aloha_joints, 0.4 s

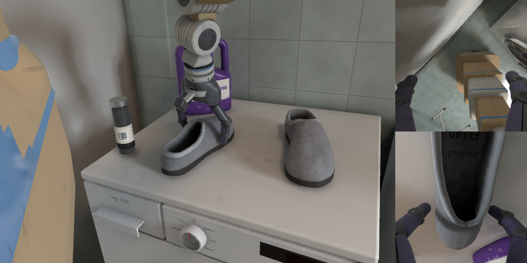R joints 75 45 -91 63 -63 -13 68, 500 -446 43, 23 -8 -97, 77 62 13, 85, tips 0 -53 146, 0 48 147. L joints 115 12 -118 84 -70 26 -110, 441 172 216, 0 0 -100, 0 -100 0, 126, tips 0 75 146, 0 -74 147. Torso joints 560. Camera -128 -239 362, 86 -26 -43, -32 -95 -6
[2.015, 0.218, -2.066, 1.465, -1.223, 0.460, -1.919, 1.00, 0.000, 0.075, 0.146, 0.000, -0.074, 0.147, 1.317, 0.792, -1.581, 1.101, -1.105, -0.221, 1.179, 0.67, 0.000, -0.053, 0.146, 0.000, 0.048, 0.147, 0.560]

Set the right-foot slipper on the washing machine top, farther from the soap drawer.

[2.015, 0.218, -2.066, 1.465, -1.223, 0.460, -1.920, 1.00, 0.000, 0.075, 0.146, 0.000, -0.074, 0.147, 1.312, 0.791, -1.582, 1.098, -1.098, -0.221, 1.176, 0.64, 0.000, -0.050, 0.146, 0.000, 0.049, 0.147, 0.561]
